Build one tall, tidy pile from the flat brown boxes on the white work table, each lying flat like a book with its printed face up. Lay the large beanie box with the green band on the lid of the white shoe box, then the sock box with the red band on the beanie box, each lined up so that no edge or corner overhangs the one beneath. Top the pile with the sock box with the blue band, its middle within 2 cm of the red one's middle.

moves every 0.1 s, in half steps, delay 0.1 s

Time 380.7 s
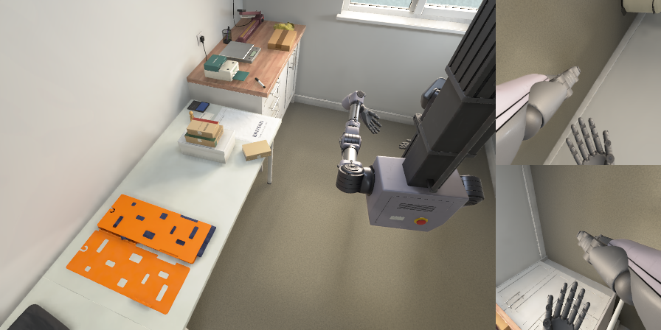C550 R713770535447486584518594527030t555604574i530643597m505653602r480645598l456622585e704813440 L689771560580487441472406483028t556396575i530360601m505347602r480355598l456380588e625760503

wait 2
Ll500500499
Lt509506503i500501501m500501502
Lt522529518i499512511m500511510r500502502l500500499
Lt516559537i497523518m500528519r502515513l500502502
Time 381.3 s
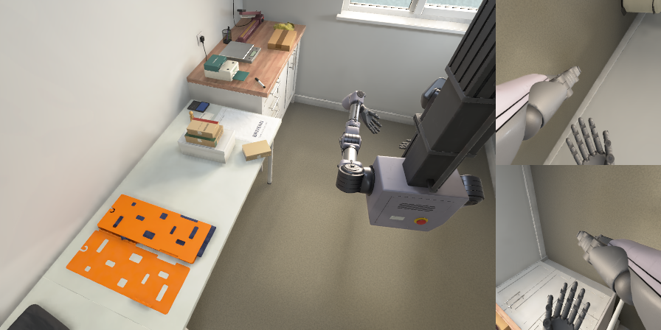C550 R713770535447486583518594527030t555604574i530643597m505653602r480645598l456622585e704813440 L690772560580487441472405484029t557398575i530360602m505347602r480355598l457381590e625760503

Lt484583545i497524516m500534518r503524517l502508508
Lt446585532i498521511m500528511r503531518l503513511
Lt449557513m500517505r502517509l502510507
Lt469529500m500511502r501512505l502507505
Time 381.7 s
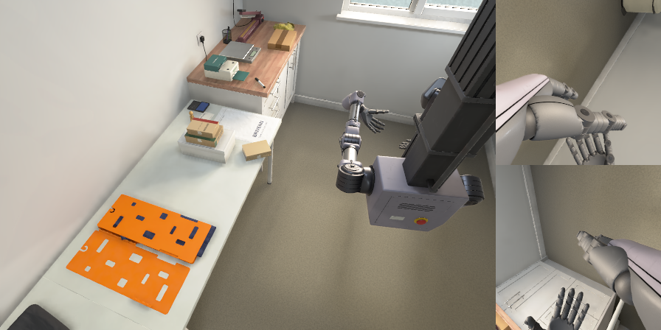C550 R713770535447486584518594527030t555604574i530643597m505653602r480645598l456622585e704813440 L690772560580487441472405484081t552481624i527388622m505382624r483380616l459391599e625760503

Lt488513497r501507502
Lt491506498
L498502501t494497501i499507502m500504500r500505501l500502501
L497504503503500503500t496491501i499511502m500507500r501507501l501504502
